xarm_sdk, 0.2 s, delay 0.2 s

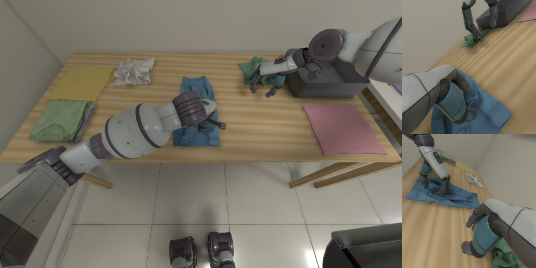R 662 -323 906, 1 0 -100, 58 82 0, 41, tips 21 27 153, 30 88 154, 6 89 154. L 569 -72 828, 0 0 -100, -91 41 1, 44, tips 21 -26 153, 30 -90 155, 6 -90 154. Base. Head -6 60. Camera 200 -7 1381, 50 -5 -86, -11 -99 0
right.set_servo_cartesian([662.3, -323.1, 906.1, 179.8, 0.5, 144.6])
right.set_gripper_position(291)
right.move_thumb(21.5, 27.3, 152.9)
right.move_index(29.6, 88.3, 154.5)
right.move_middle(6.2, 88.6, 154.5)
left.set_servo_cartesian([569.1, -72.2, 827.9, 179.7, 0.1, -114.5])
left.set_gripper_position(314)
left.move_thumb(21.3, -25.7, 153.1)
left.move_index(30.0, -90.0, 154.5)
left.move_middle(6.1, -90.0, 154.1)
base.move(0.0, 0.0, 0.0)
head.move(-6.1, 59.8)

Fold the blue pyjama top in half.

right.set_servo_cartesian([662.6, -323.0, 906.2, 179.8, 0.5, 144.6])
right.set_gripper_position(292)
right.move_thumb(21.7, 26.8, 152.8)
right.move_index(29.5, 88.4, 154.1)
right.move_middle(6.3, 88.6, 154.5)
left.set_servo_cartesian([568.1, -71.9, 830.0, 179.7, 0.1, -114.5])
left.set_gripper_position(317)
left.move_thumb(21.2, -25.0, 153.1)
left.move_index(29.6, -90.4, 154.8)
left.move_middle(6.1, -90.2, 154.2)
base.move(0.1, 0.0, 0.0)
